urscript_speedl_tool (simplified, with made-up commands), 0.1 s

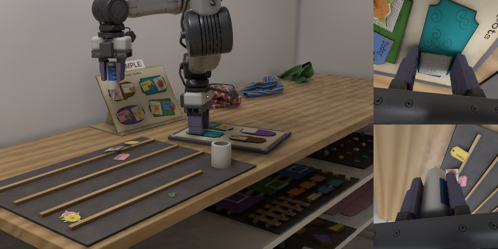R -197 257 1446, 0 100 0, 98 0 -22, 31. L 34 411 1491, 4 100 -2, -33 -1 -94, 48. Base. Camera 441, 0 26 97, 100 0 0

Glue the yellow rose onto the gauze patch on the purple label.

right: speedl(in_tool([0.000, 0.000, 0.000, 0.00, 0.00, 0.00]), a=5)
right: rq_move(179)
left: speedl(in_tool([-0.003, 0.061, -0.057, -0.01, 0.00, 0.13]), a=5)
left: rq_move(124)
set_base([0.000, 0.000, 0.00])
